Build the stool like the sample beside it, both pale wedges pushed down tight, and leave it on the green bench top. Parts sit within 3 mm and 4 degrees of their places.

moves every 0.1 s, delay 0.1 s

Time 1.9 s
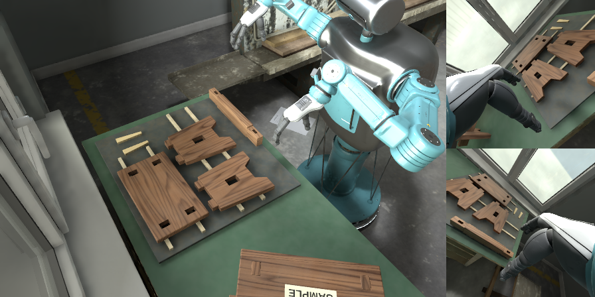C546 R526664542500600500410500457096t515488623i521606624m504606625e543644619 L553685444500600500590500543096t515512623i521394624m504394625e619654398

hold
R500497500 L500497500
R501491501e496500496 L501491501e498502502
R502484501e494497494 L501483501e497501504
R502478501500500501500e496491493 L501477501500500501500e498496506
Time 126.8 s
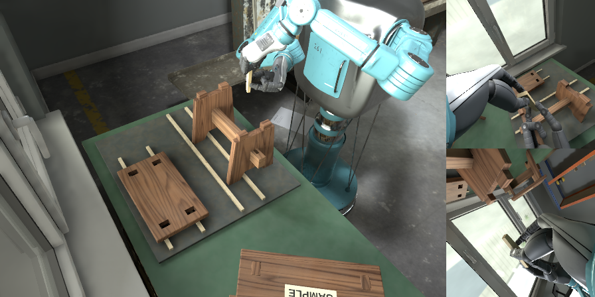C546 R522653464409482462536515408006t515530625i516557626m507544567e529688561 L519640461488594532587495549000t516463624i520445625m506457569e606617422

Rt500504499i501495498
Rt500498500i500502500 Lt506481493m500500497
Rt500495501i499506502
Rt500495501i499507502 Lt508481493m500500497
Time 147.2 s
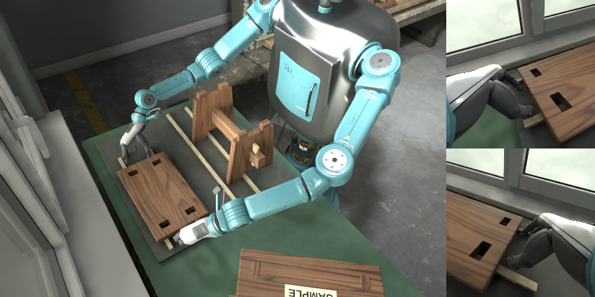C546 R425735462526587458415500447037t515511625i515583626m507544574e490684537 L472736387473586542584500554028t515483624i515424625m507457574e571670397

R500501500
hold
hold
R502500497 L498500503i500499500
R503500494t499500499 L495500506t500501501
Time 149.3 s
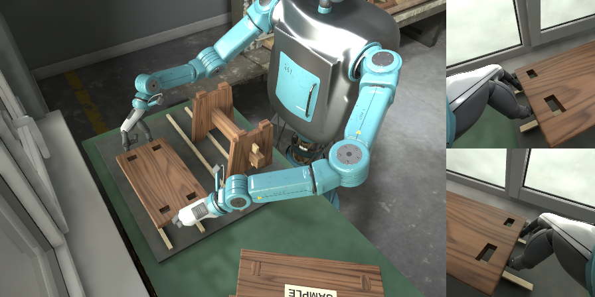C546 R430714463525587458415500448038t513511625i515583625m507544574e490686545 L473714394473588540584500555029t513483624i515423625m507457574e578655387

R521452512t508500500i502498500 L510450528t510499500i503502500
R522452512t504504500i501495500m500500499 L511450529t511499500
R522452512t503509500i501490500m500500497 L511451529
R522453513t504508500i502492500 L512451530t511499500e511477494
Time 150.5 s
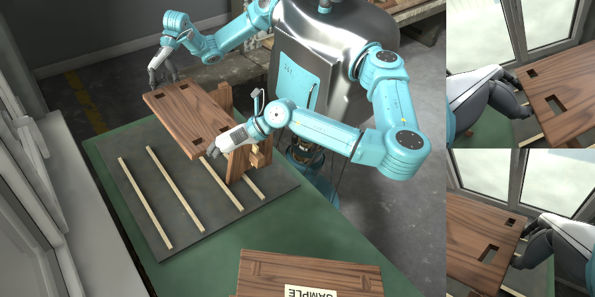C546 R457676490525587457414500449033t509515624i513582625m507544570e490687568 L500677422473587541584500555029t514484624i516424625m507457574e598638379

R524500510 L515497523t512497500
R517499503m500500502 L508497517
Lt513497500i502501500
hold
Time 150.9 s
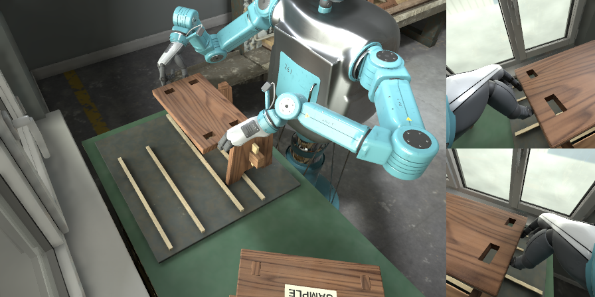C546 R462676494525587457414500449034t509515624i513583625m507544572e492688571 L505677426473587541584500554029t514484624i515424626m507457574e600638379

hold
R506500495 Lt513496500 B498500500
Rm500500501 B490500500
B476499500
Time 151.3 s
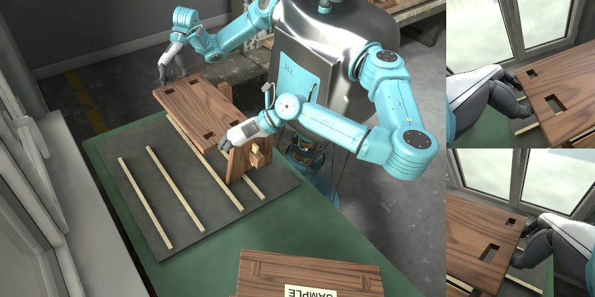C546 R463676495526587458414500449034t509515624i513583625m507544572e494688572 L506677426474587541584500554029t514484624i515423626m507457574e602638380

B461499500
B452499500
Rt506497500 Lt514497499 B451499500
B458499500
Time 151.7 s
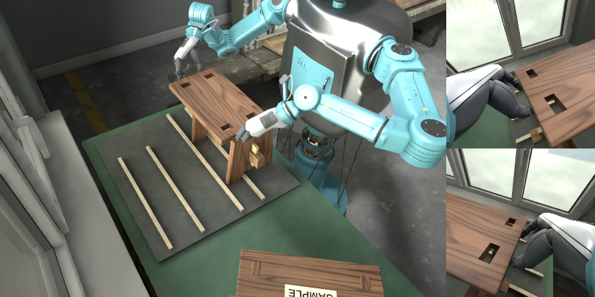C546 R479676505525587457414500449034t509515624i513584625m507544573e510688583 L523676437474587541584500554029t514483625i515423626m507457574e617638390

B472499500
B488500500
Li503501500
Lt514496500
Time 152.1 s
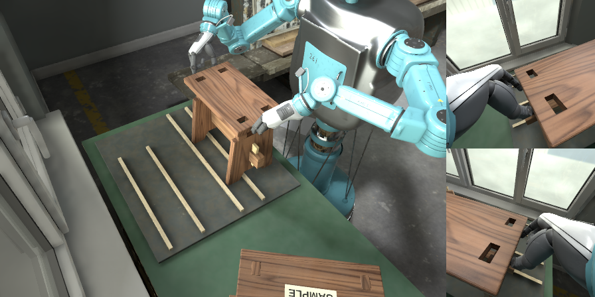C546 R486676510525587457414500449034t509514623i513584625m507544573e516688587 L529677441474587541584500554029t515484624i515423625m507457574e624638394

hold
hold
Li502501500
Lt513496499
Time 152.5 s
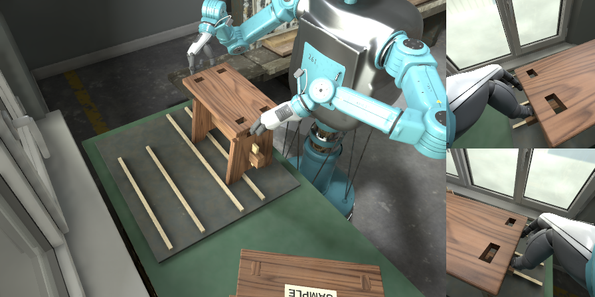C546 R485676509525587457414500449034t509514623i513584625m507544573e516688587 L529677441474587541584500554029t515483624i516423625m507457574e624638394

hold
hold
R508506494499498500500 L497502506500502501500
R510512494498499500500 L498507505
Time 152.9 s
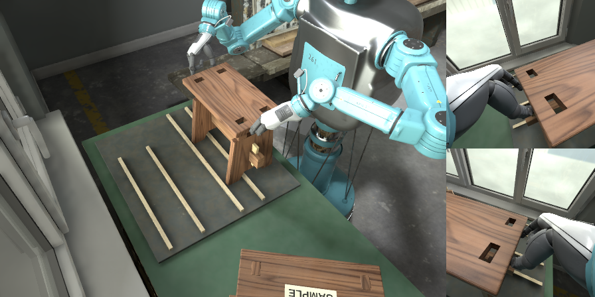C546 R485677509525587457414500449035t509514623i513584625m507544573e517689587 L529677441474587541584500554028t516483624i515423625m507457574e624638394

R511514493 L498509505500502501500
R510511494498498500500 L498507505500502502500i501501500
R508506494 L497503506
Lt512496500
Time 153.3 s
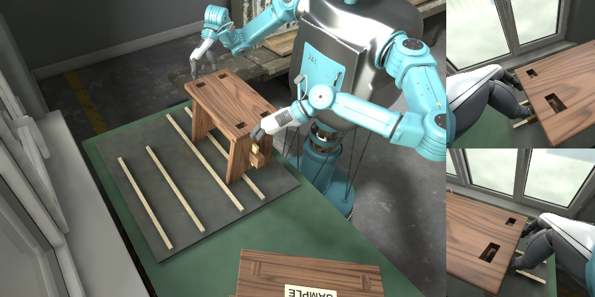C546 R487682509524586456413499450035t509514623i513584625m507544573e520692589 L529681440474588540585501552028t516483624i515423625m507457574e625640394

L497498507
hold
R506500494
R506502494499498501500 L497500507
R506504494 L497502507500501502500i502502501
R507504494 L497503507
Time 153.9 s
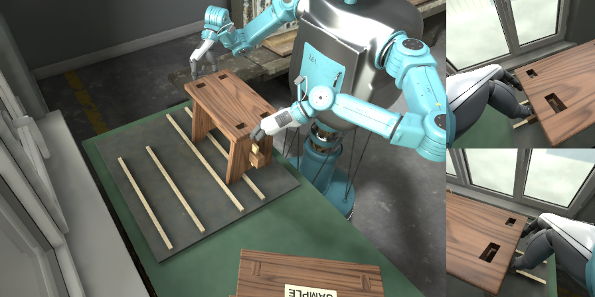C546 R487682509523587456413498451035t509514623i513584625m507544573e521692589 L529682440474588540585501552028t515483624i515423625m507457574e625640394

R506504494498497500500 L497502507t512497500
R506504494 L497501507i502502500
R506504495 L497502507
R506504494 L497502507
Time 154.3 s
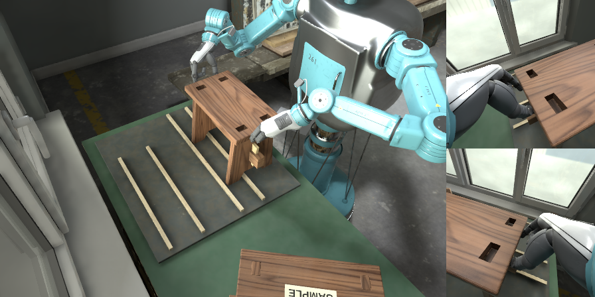C546 R487684509523586455413498450035t509514623i513584625m507544573e523693590 L529684440473588540585502552029t515484625i515424626m507457574e625641394

R506504494 L497503507
R506503494 Li502500500
R506501495 Lt510497499
L498498506t509498499
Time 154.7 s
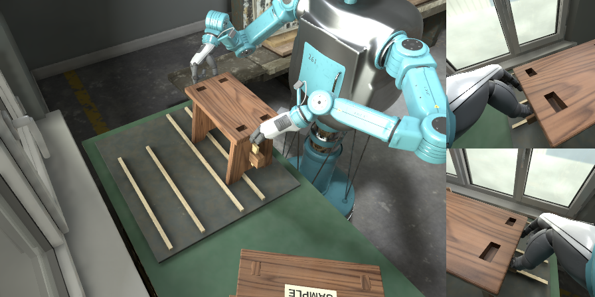C546 R487686509523586455413497450035t509513623i513584625m507544573e524694590 L529685440473588540585502552027t517482625i515424625m507457574e625642394

hold
Lt508499500
R506495495 L498494506i501499500
R506491495 L498490506t507499500
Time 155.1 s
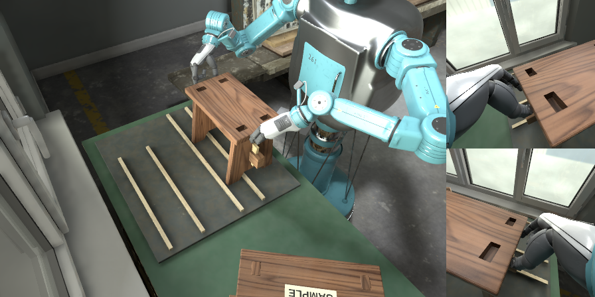C546 R487686509523586455413498450035t510513623i513584625m507544573e523694590 L529685440473588540585502552027t517482624i515424625m507457574e625642394

R505489495 L497488506t507499500
R505489495 L498488506t507500500
R505493495 Lt507500500
hold
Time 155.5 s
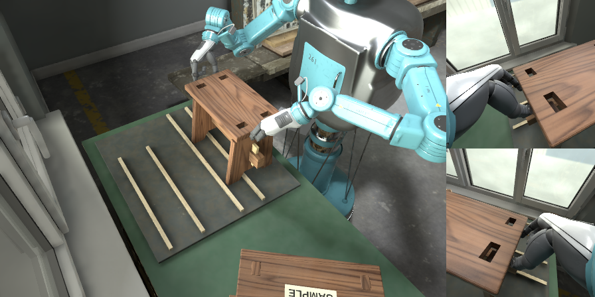C546 R487682509523586455413497450035t510513623i513584625m507544573e521692589 L529681440473587540585502552027t517482624i515424625m507457574e625641394

L497497506t506501500
Li501498500
R505499496500498500500 L497498506i502498500
R505500496500498501500 L497503506501501501500
R504502496501498501500 L496507506502501502500t506501501
R504503496501498501500 L497506506i502498501
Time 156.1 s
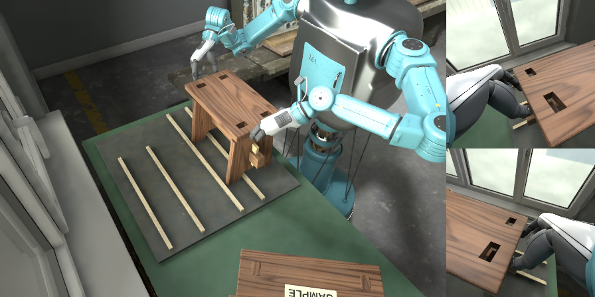C546 R487682509523587456413497450036t510513623i513584625m507544573e521692589 L529683440473587541585502552027t516482624i515424625m507457574e625642394

R505503496 L497504506
R505503496 L497502506t506501500
R505504496 L498502507t506502500
R505504496 L498503507
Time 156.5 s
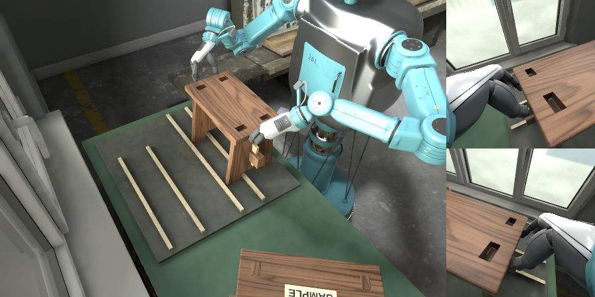C546 R487684509522587457413497450036t510513623i513584625m507544573e522693590 L528685440472587541585502552028t515483625i515423625m507457574e625643394

R505504496 L498503506
hold
hold
L498498506
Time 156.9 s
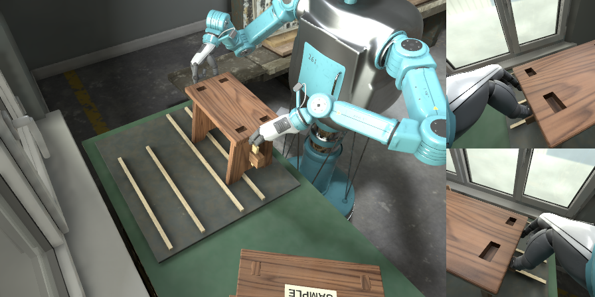C546 R487686509522587457413497450036t510513623i513584625m507544573e523693590 L528687440472587541585502552029t515483625i515423626m507457574e625644394

hold
R504500496 Lt505501500
R504503496 L498501506
R504505496 L498504506
R504506496 L498506506i502500500
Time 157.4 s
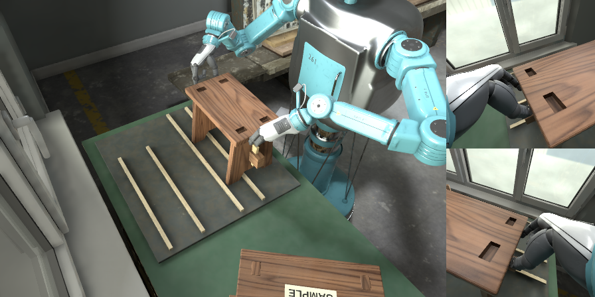C546 R487687509522587457414497450036t510513623i513584625m507544573e524694591 L528688440472587541585502553029t515483624i515423626m507457574e625644394

R504506496 L498505506
R504505496 L498503506
R504504496 L498502505e497499500
R502502499 L500500502e499497500
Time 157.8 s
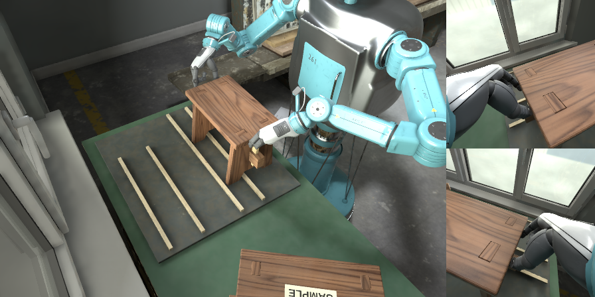C546 R487690509522587457414497450036t510513623i513583625m507544573e525695592 L528691440472587542585502552029t515484624i515423625m507457574e625645394

R500500503 L502499499
R497500507 L505499494
R494499511 L508498490t502500500
R492499513 L509498487t499500500i499500500
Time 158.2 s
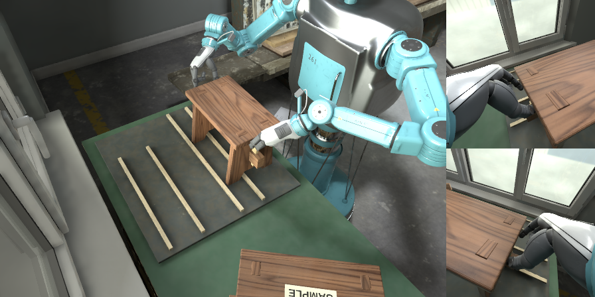C546 R486690512523587457414497449036t515512624i515582626m507544573e526694594 L530690438472586542586503552029t520484625i517423626m507457574e629644394

R492500512t500499501i500501500m499500501 L507500488t496499500
R495501508 L504500492t496499500
R498500503t500499500m500500501 Li499500500
hold
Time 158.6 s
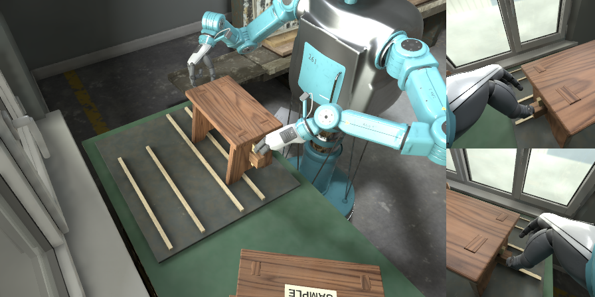C546 R484690515523587457414497449037t515511624i515583626m506544574e526693597 L532690435472586542586503552028t516483624i515423625m507457574e632644394

hold
R500510499t500503500i500498500 L499509501t500502500i500499500
R500519498500500499500t500504500i500496499 L499519502500499499500
R500523497500499498500 L499523503
R500522498t501505500i501496500 L499521502501499499500
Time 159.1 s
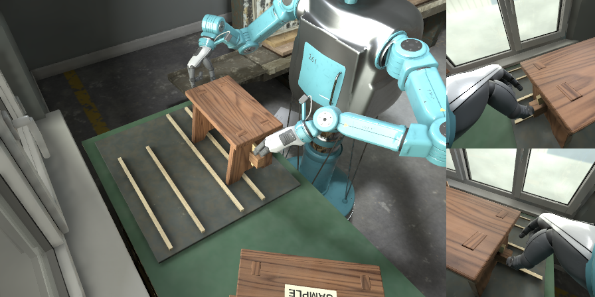C546 R484695514524587457414498448033t515513624i515580625m506544574e529695597 L532695435472587542585502552030t516484624i515422625m507457574e631647394

R500520499501499499500t501512499i501490499m500500498 L499518502501499498500
R500516499501500499500t500502500i500498500m499500500 L499515502
R500510499t500497500i500502500m500500501 L499509501
L500504500
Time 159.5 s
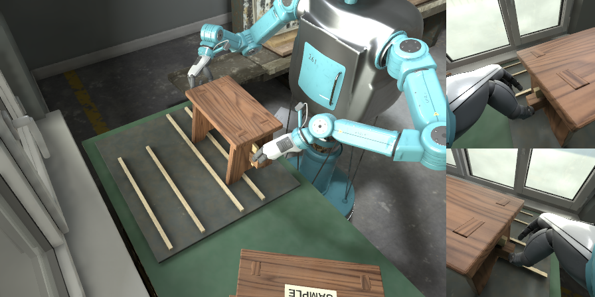C546 R484702514526587458415500448024t515520624i515574625m506544573e531697597 L531703436474587542585500553030t516485624i515422625m507457574e629650395

hold
hold
R501506497 L498506503
R502512494500499499500e506506494 L496511506e492504501
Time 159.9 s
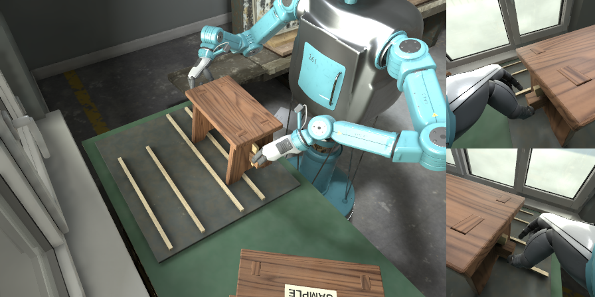C546 R484703514526587458415500448030t515515624i515578625m506544575e532697597 L531703436473587542585500553030t516485624i515422625m507457574e629651395

R503514493 L495514507
R503512493500500500500 L496512506
R503511494 L497511506
R503509496 L497509504
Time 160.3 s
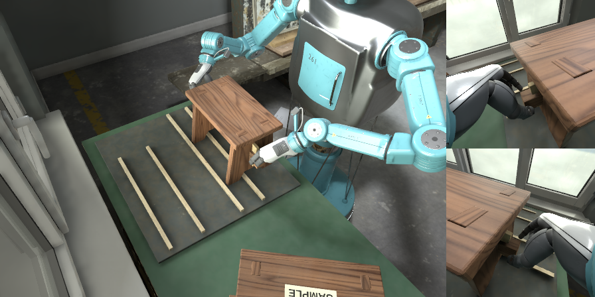C546 R485708511527587458415500447030t515515624i515578625m506544575e534700595 L530709439474587542585500553030t516485624i515422625m507457574e625653396

R502505498 L498505502
hold
hold
Rt500503500i500498500 Lt500497500i500503500
Rt500505500i500496500 Lt500495500i500505500
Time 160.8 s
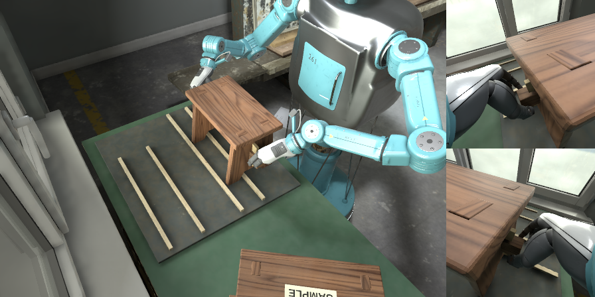C546 R486710510527587458415500447030t515515624i515578625m506544575e535700594 L529711440474587542585500553030t516485624i515422625m507457574e625654396

Rt500505500i500496500 Lt500495500i500505500
Rt500504500i500496500 Lt500495500i500505500
Rt500504500i500496500 Lt500496500i500505500
Ri500496500 Lt500496500i500505500
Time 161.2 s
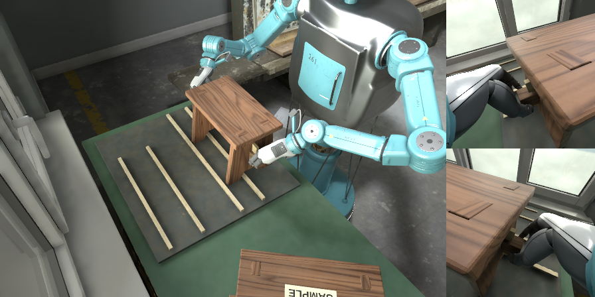C546 R486710510527587458415500447023t515520624i515573625m506544575e535700594 L529711440474587542585500553022t516479625i515428626m507457574e625654396

Rt500503500i500496500 Lt500496500i500505500
Rt500503500i500496500 Lt499495500i500505500
Rt500504500i500496500 Lt499495500i500505500
Rt500504500i500496500 Lt500495500i500503500
